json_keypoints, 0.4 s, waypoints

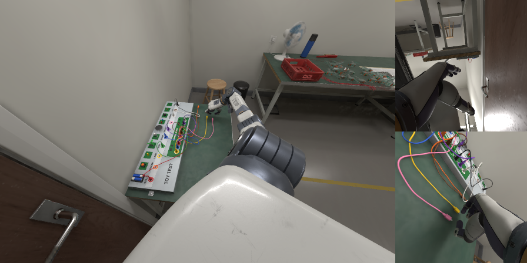R 424 -728 797, 15 -23 -96, 84 55 0, 10, tips 18 29 106, 18 65 108, 7 44 74, -10 40 66, -22 39 59. L 92 278 735, 68 -20 70, -24 85 47, 96, tips 15 12 123, 21 -106 124, 4 -106 125, -13 -107 122, -28 -104 102. Base. Head -55 48. Camera 95 -64 1430, 38 -54 -75, -82 -57 0
{"right": {"points": [406.5, -700.3, 912.3, 411.5, -736.0, 796.9, 436.9, -719.3, 796.8], "thumb": [17.6, 28.9, 106.1], "index": [17.6, 64.6, 107.5], "middle": [6.6, 43.9, 73.8], "ring": [-9.9, 39.9, 65.8], "little": [-21.7, 39.5, 59.2]}, "left": {"points": [10.1, 301.5, 651.3, 78.4, 326.9, 762.9, 106.0, 228.5, 708.1], "thumb": [15.0, 12.0, 123.1], "index": [21.1, -105.7, 124.2], "middle": [4.0, -106.2, 125.3], "ring": [-12.5, -106.9, 121.5], "little": [-28.2, -104.4, 102.2]}, "base": [0.0, 0.0, 0.000], "head": [-0.961, 0.844]}

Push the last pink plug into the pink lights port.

{"right": {"points": [401.2, -692.3, 903.0, 412.2, -735.0, 790.3, 437.9, -717.9, 790.6], "thumb": [17.5, 28.8, 106.2], "index": [17.5, 64.9, 107.3], "middle": [6.5, 44.0, 74.0], "ring": [-10.0, 39.8, 65.8], "little": [-21.4, 39.5, 58.6]}, "base": [-0.1, 0.0, 0.000], "head": [-0.958, 0.843]}
